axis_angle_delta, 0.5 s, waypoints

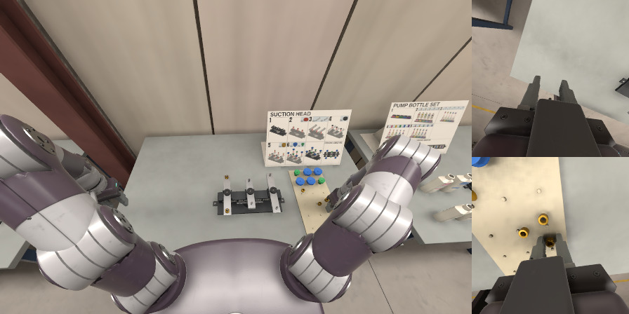R 303 -459 21, -1 0 -100, -1 -100 0, 24. L 297 413 189, -1 0 -100, 30 -96 0, 40. Base. Camera 18 -4 783, 63 -3 -78, -5 -100 0

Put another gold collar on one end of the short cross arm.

right position: 0.0 0.0 0.0; gripper: 0.9
left position: 0.0 0.0 0.0; rotation: -0.98 0.20 -0.01 0.1
base: 0.0 0.0 0.0
